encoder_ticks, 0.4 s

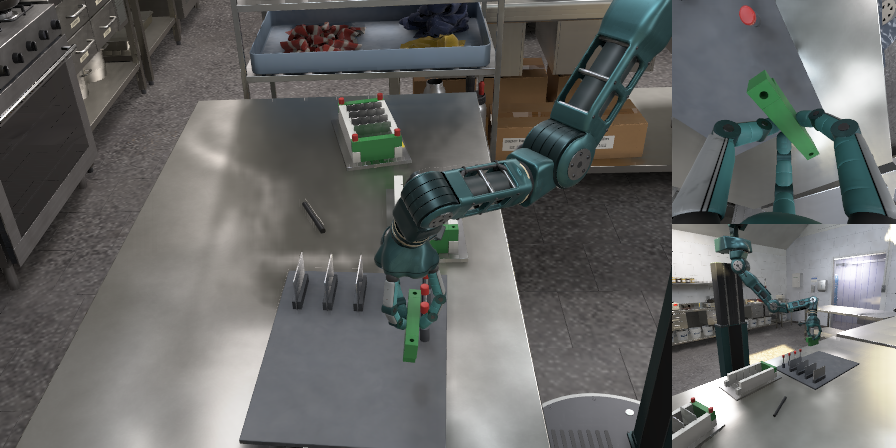R joints -39 35 68 -33 -103 -83, 493 282 156, 1 17 -98, -44 88 15, 17, tips 0 -13 149, 21 12 153, -11 6 149. Torso joints 828. Base. Camera 490 1200 953, 9 -83 -55, -100 -7 -6
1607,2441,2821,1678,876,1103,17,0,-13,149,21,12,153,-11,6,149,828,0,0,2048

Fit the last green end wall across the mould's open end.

1619,2443,2830,1677,866,1095,2,0,-5,144,-3,-2,139,3,-2,141,828,0,0,2048
